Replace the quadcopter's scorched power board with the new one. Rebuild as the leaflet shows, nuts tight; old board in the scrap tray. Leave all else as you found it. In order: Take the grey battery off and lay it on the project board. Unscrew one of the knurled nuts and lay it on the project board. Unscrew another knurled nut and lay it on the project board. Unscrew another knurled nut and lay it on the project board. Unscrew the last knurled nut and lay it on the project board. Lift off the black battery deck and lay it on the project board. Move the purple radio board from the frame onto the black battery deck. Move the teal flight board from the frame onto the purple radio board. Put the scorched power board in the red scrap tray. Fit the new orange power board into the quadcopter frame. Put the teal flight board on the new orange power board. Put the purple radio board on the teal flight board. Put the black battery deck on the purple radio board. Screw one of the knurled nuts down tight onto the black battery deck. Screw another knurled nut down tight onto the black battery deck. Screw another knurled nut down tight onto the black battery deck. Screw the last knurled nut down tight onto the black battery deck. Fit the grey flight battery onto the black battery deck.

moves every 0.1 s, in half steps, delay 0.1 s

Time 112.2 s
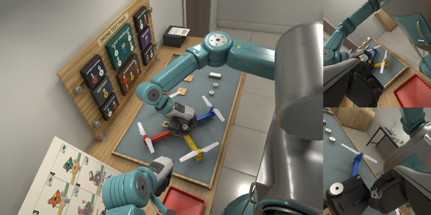C549 R506669369500600499599500511013t515532623i524561625m506560625e536611405 L490649307500600500462500408000t521456580i517453624m506457574e490607216

R498494499
R499492502
R499488502
R500484500e501482496
R500484500e501480496
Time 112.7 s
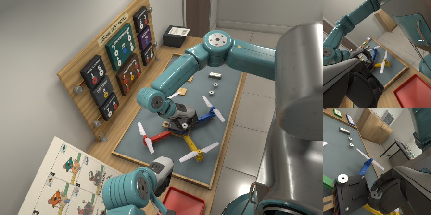C549 R506667369500600500597500523013t515532623i524561625m506560625e535610403 L490649307500600500462500408000t521456580i517453624m506457574e490607216

R500490500e499484494
hold
hold
hold
R504490514500516500500
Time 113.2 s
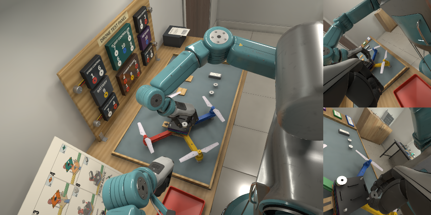C549 R506665369499600500597501523013t515532623i524561625m506560625e536606402 L490649307500600500462500408000t521456580i517453624m506457574e491607215

R510480529500538500500
R517482551500568500500t501508498e538492563
R523492569498590499500e559494586
R524498577498602499500e574502596
R525500579500604500500e588502594
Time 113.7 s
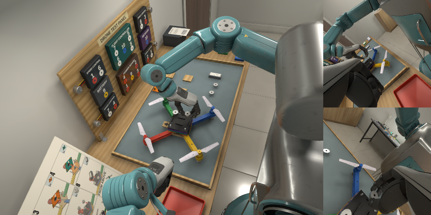C549 R510662383500600500591500458014t515532624i524561625m506560625e548605420 L490649307500600500462500408000t521456580i517453624m506457574e491607215

R525500579501604498500e599504588
R525498579501604498500e609502578
R525500579500604500500e617504569
R525498579500604500500e624502557
R525500579500604500500e625506544
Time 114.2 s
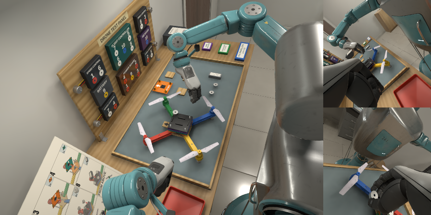C549 R517662405500600501516501401014t515532624i524561625m506560625e578606440 L490649307500600500462500408000t521456580i517453624m506457574e490607215

R525500579500604500500e625506531
R525500579500604500500e624510520
R527500577500604500500e622516510
R527508577500604500500e611524501
R523522572500600500500e592530496
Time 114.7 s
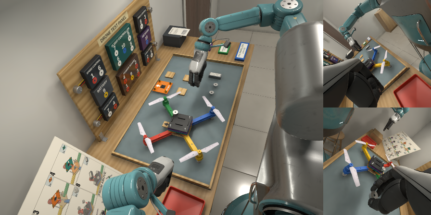C549 R524663426501600500427501432014t515532624i524561625m506560625e610610445 L490649307500600500462500408000t521456580i517453624m506457574e491606215

R515560551500570500500
R508594528500538500500
R504598511
R503580503500504500500
R501554498
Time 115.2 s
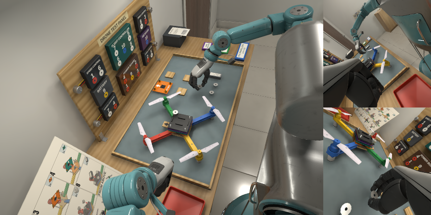C549 R527682433501600500408500461014t515532624i524561625m506560625e617616444 L490649307500600500462500408000t521456580i517453624m506457574e491606215

R501530498t501507499i499496499m500497499e497516500
R500512500t500502500i500499500m500499500
Rt500499500i500501500m500501500
Ri500501500m500501500
Rt500498500i500502500m500502500
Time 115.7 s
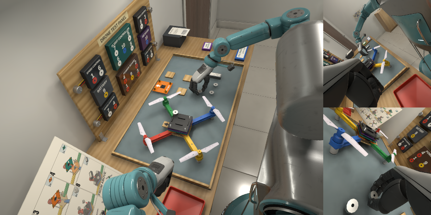C549 R527687433500600500408500462016t515531624i524562625m506561625e616619445 L490649307500600500462500408000t521456580i517453624m506457574e491606215

Rt500498500i500503500m500503500
Rt500494500i500507500m500508500
Rt500494500i500507500
Rm500506500
hold
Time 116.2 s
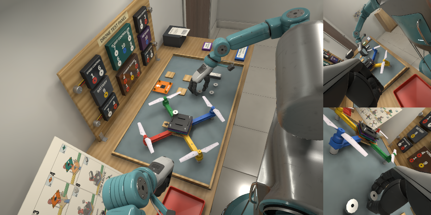C549 R527687433500600500408500462031t515524624i524570625m506570625e616619445 L490649307500600500462500408000t521456580i517453624m506457574e491606216

hold
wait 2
R500476500
R500448500
R500428500
R500420497500504500500
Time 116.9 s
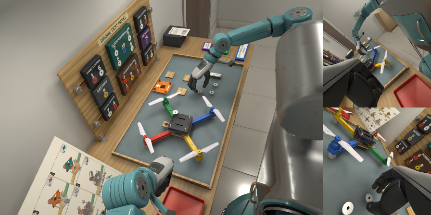C549 R527680433500600500408500462032t515524624i524570625m506570625e618618445 L490649307500600500462500408000t521456580i517453624m506457574e491606216

R492422485500522500500
R483432473501542498500
R475458464501558498500
R472486458500566500500e469476506
R470498454499572502500e452472504
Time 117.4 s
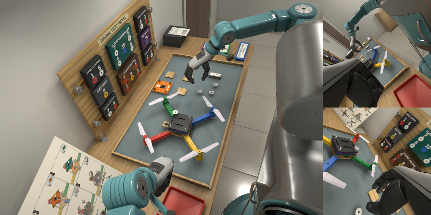C549 R522664426501600501400501501032t515524624i524570625m506570625e616613444 L490649307500600500462500408000t521456580i517453624m506457574e491606216

R469498453499576502500e427468504
R466500451500580503500e399466499 Le498504499
R462502445500586503500e367460488
R461502441499594502500e338458466
R459504440499600502500e329460443
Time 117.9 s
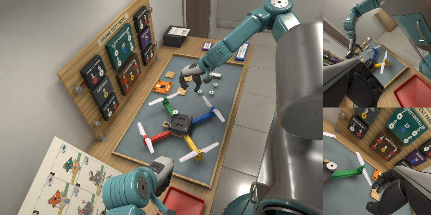C549 R514664413500600500423500563032t515524624i524570625m506570625e595605444 L490649307500600500462500408000t521456580i517453624m506457574e490607216

R458502438500600500500
R460502435500600500500e351480407
R460504435500600500500e372458385
R459502440502596501500e397450377
R462498442502590501500e421476392
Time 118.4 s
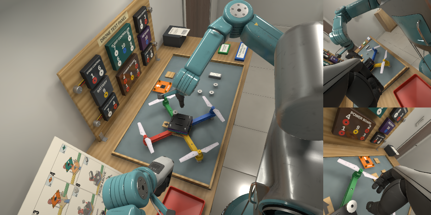C549 R502665395500600500513500599032t515524624i524570625m506570625e549593416 L490649307500600500462500408000t521456580i517453624m506457574e490607216

R472500456502570501500
R480504471500548500500
R490500484499526502500
hold
R500500500
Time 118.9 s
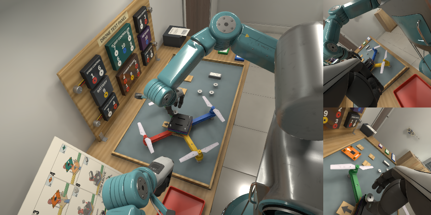C549 R497665388500600501551500586032t515524624i524570625m506570625e540596405 L490649306500600500462500408000t521456580i517453624m506457574e490607216

hold
Rt500501500i500499500m500499500
R499508502t501502500i499498500
R500518503498500499500t501500500i500499500m500500501
R502522501t501502500i500499500m500499500
R500520500t500500501i500499500
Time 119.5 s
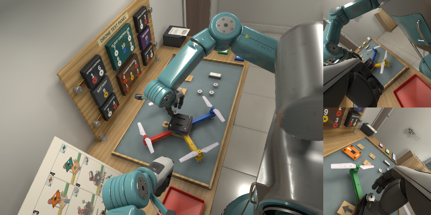C549 R497667388500600500551500586030t515525624i524569625m506570625e540597405 L490649307500600500462500408000t521456580i517453624m506457574e490607216

R500512500t500504500i500495500m500494500
Rt500504500i500495500m500495500
R500502500t500505500i500495500m500495500
Rt500505500i500495500m500495500
Rm500496500
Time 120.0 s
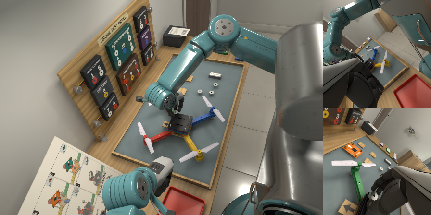C549 R497669388500600500551500586021t515528625i524564625m506564625e539598405 L490649306500600500462500408000t521456580i517453624m506457574e490607216

Rt500501500i500499500m500499500
Rt500504499i499498499m500498499
Rt501509497i499496498m500496497
Rt501512496i499495498m500495497
R500500500500498500500t501510497
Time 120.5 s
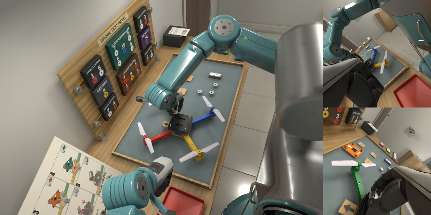C549 R497670388500600500551500586014t516532624i524561625m506562625e539598405 L490649307500600500462500408000t521456580i517453624m506457574e490607216

R500500500500466500500t500508498m500495499
R500500500500420500500t500506498m500496499e522474521
R500498500500392500500
R502500501500384500500t500508498e549470551
R502500501500384500500t500509497m499495498
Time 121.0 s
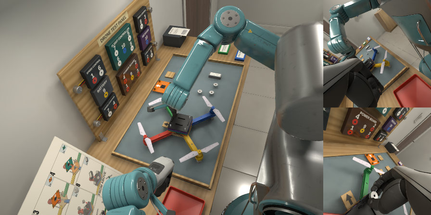C549 R497670388500600500492500600015t516532624i524560625m507562625e544594410 L490649306500600500462500408000t521456580i517453624m506457574e490607216

R502500501500384500500t500511497i499495499e567486566
R502500501498384499500
R502500501498384499500e586506575
R502500504499388502500
R502500504499394502500e575512550
